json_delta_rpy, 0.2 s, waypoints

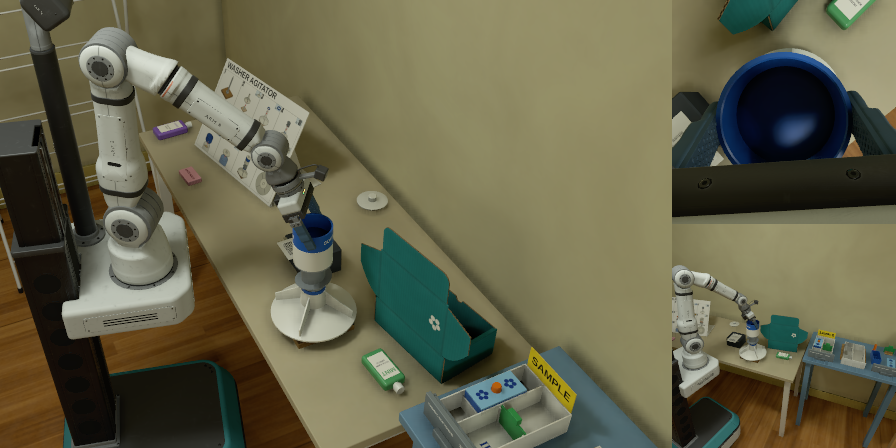R 456 -155 282, 39 -15 -91, -37 -93 0, 91. Base. Camera 198 -1514 1409, 17 76 -62, 98 -21 1

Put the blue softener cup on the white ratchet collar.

{"arm": {"position": {"x": 0.0, "y": 0.0, "z": -1.2}, "grip": 1.00}, "base": {"forward": 0.1, "left": 0.0, "turn_left": 0.0}}
